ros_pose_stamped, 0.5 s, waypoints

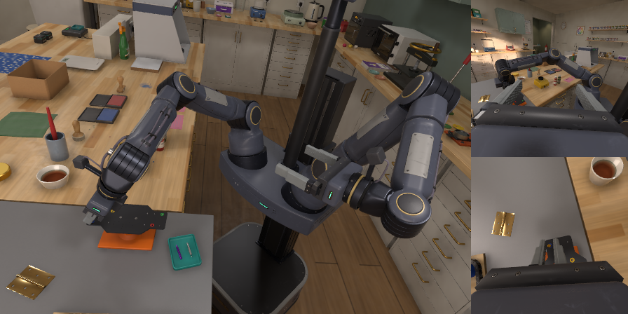R 687 -119 87, 32 -37 -87, -76 -65 0, 15. L 358 216 341, 7 -100 -7, -100 -6 -3, 110. Camera 848 453 702, -62 -52 -59, -71 69 14
right_pose: {position: {x: 0.6866, y: -0.1190, z: 0.0870}, orientation: {x: 0.878, y: -0.404, z: 0.233, w: 0.106}}
right_gripper: {position: 0.0148}
left_pose: {position: {x: 0.3582, y: 0.2157, z: 0.3411}, orientation: {x: 0.526, y: -0.508, z: 0.505, w: 0.458}}
left_gripper: {position: 0.1100}

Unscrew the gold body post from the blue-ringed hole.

right_pose: {position: {x: 0.6862, y: -0.1174, z: 0.0861}, orientation: {x: 0.779, y: -0.572, z: 0.210, w: 0.151}}
right_gripper: {position: 0.0000}
left_pose: {position: {x: 0.3583, y: 0.2160, z: 0.3410}, orientation: {x: 0.526, y: -0.508, z: 0.505, w: 0.458}}
